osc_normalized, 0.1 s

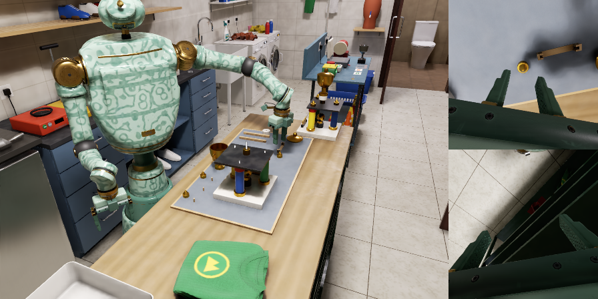R 374 -235 806, 0 0 -100, 0 100 0, 110. L 412 501 955, -3 0 -100, -15 99 0, 41. Base. Camera 1391 -341 1581, -77 44 -46, 51 86 -3

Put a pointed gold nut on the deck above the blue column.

[0.000, 0.000, 0.000, 0.000, 0.000, 0.000, -1.00, 0.006, 0.003, -0.044, 0.001, -0.001, -0.012, 0.25, 0.000, 0.000, 0.000]
